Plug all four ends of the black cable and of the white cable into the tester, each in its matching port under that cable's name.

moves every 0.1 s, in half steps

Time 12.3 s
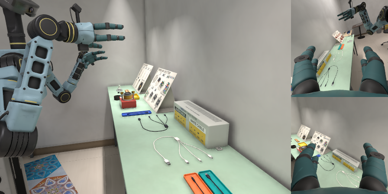C515 R467492428566507575574482436112t519434631i519566631m481566631r481434631e412558363 L424516533552507415419536454112t519566631i519434631m481434631r481566631e356574561

R497498501 L497500501
B504500499
B513500496
R500500500 L500500500 B526499492
B539498488
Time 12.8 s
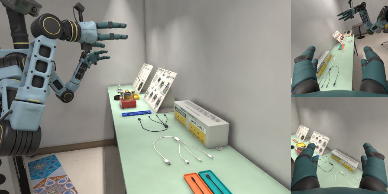C515 R472491428567507573573481434112t519434631i519566631m481566631r481434631e415557364 L431516533550507414419537455112t519566631i519434631m481434631r481566631e361574562

B549498486
B555498484
B557497483
B555497484
B549498486
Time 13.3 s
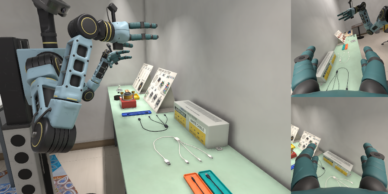C515 R499492428571507570570482431112t519434631i519566631m481566631r481434631e436558367 L463516536545507411416536460112t519566631i519434631m481434631r481566631e393574568

B541499488
B529499491
B516499495
hold
hold
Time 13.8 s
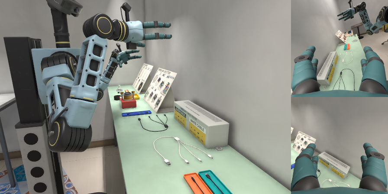C515 R507492428573507568568482429112t519434631i519566631m481566631r481434631e446558368 L474516536543507410415536462112t519566631i519434631m481434631r481566631e408574570

hold
hold
hold
L502500501
hold
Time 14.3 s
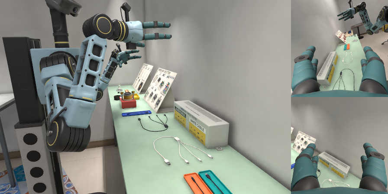C515 R507492428573507568568482429112t519434631i519566631m481566631r481434631e446558368 L475516536543507410415536462112t519566631i519434631m481434631r481566631e408574570

hold
hold
hold
hold
hold
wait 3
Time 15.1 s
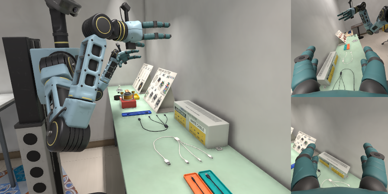C515 R507492428573507568568482429112t519434631i519566631m481566631r481434631e446558368 L474516536543507410415536462112t519566631i519434631m481434631r481566631e408574570

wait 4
R497500501502500501500t500501500i500499500m500499500r500501500 L497500501499500502500t500499500i500501500m500501500r500499500
R499500506507498508500t500512500i500488500m500488500r500512500 L502500501495502509500t500488500i500512500m500512500r500488500
R500502512514496517500 L506502501492504518500t500488500i500512500m500512500r500488500
R504506521525492532500t500511499i500489499m500489499r500511499 L515504502485506535500t500489500i500511500m500511500r500489500
R508510527534488546500t500511499i500490499m500490499r500510499 L521508503482508549500t500489500i500511500m500511500r500489500
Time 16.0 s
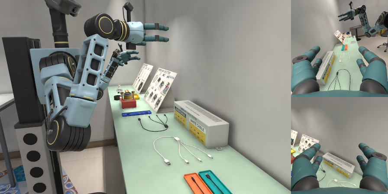C515 R508492430570509571571496430089t519448631i519553631m481553631r481447631e446557368 L476517536540508409411524462091t519553631i519446631m481446631r481554631e409573571

R512516536541484562500t500512500i500489500m500489500r500511500 L529514505477510567500t500489497i500511499m500511499r500489499
R512524544546480574500t500513500i500488500m500488500r500512500 L535520508477512579500t500489493i500511495m500511495r500489495
R514532549546478583500t500513500i500488500m500488500r500512500 L537526507478512589500t500485485i500512488m500512488r500488488
R514536549542478585500t500512500i500488500m500488500r500512500 L539530508483510593500t500485483i500516482m500516482r500484482
R515542552536480588500t500512500i500488500m500488500r500512500 L540534506488506596500t500488487i500514485m500514485r500486485
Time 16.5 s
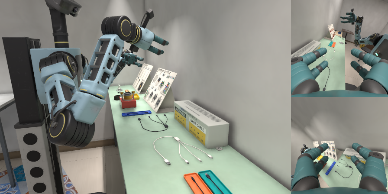C515 R511498439552518583567553447053t519467631i519536631m481536631r481464631e450553366 L483522537527513404411466471047t519530615i519467619m481467619r481533619e413567578

R515546552530480590500t500512500i500488500m500488500r500512500 L540536506492504596500t500492492i500510489m500510489r500490489
R515552552523482591500t500512500i500488500m500488500r500512500 L540540506498500598500t500492496i500509493m500509493r500491493
R516556550517482589500t500505500i500488500m500488500r500512500 L540542506503496598500t500492498i500508496m500508496r500492496
R518558551507484586500t500505500i500495500m500495500r500505500e543468510 L540544506509492599500t500497499i500508498m500508498r500492498
R518562551501486585500i500494500m500494500r500506500 L540548506515488597500t500496499i500502498m500502498r500498498
